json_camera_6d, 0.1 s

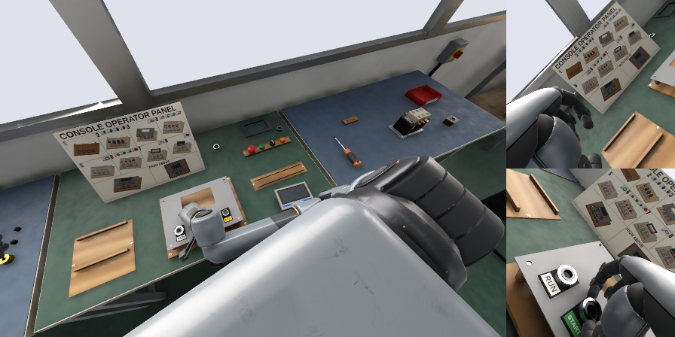R -203 197 654, -1 52 85, -75 -57 34, 15, tips 15 25 108, 26 68 110, 6 45 63, -13 42 57. L -530 205 373, 0 54 84, 14 83 -54, 19, tips 18 -21 108, 26 -70 109, 6 -44 75, -13 -40 67. Base. Head -33 57. Camera 715, 0 -54 -84
{"right": {"position": [-0.203, 0.197, 0.654], "rotation": [-0.664, 0.636, -0.394, -0.748, -0.568, 0.343], "gripper": 0.015, "thumb": [0.015, 0.025, 0.108], "index": [0.026, 0.068, 0.110], "middle": [0.006, 0.045, 0.063], "ring": [-0.013, 0.042, 0.057]}, "left": {"position": [-0.530, 0.205, 0.373], "rotation": [0.990, -0.119, 0.076, 0.141, 0.833, -0.535], "gripper": 0.019, "thumb": [0.018, -0.021, 0.108], "index": [0.026, -0.070, 0.109], "middle": [0.006, -0.044, 0.075], "ring": [-0.013, -0.040, 0.067]}, "base": [0.000, 0.000, 0.000], "head": [-0.570, 1.000]}

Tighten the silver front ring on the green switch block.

{"right": {"position": [-0.204, 0.196, 0.656], "rotation": [-0.226, 0.822, -0.522, -0.974, -0.199, 0.109], "gripper": 0.020, "thumb": [0.015, 0.021, 0.108], "index": [0.026, 0.071, 0.110], "middle": [0.006, 0.045, 0.063], "ring": [-0.013, 0.042, 0.057]}, "left": {"position": [-0.529, 0.202, 0.374], "rotation": [0.990, -0.117, 0.078, 0.141, 0.832, -0.537], "gripper": 0.019, "thumb": [0.018, -0.022, 0.108], "index": [0.026, -0.070, 0.109], "middle": [0.006, -0.044, 0.074], "ring": [-0.013, -0.040, 0.067]}, "base": [0.000, 0.000, 0.000], "head": [-0.569, 1.000]}
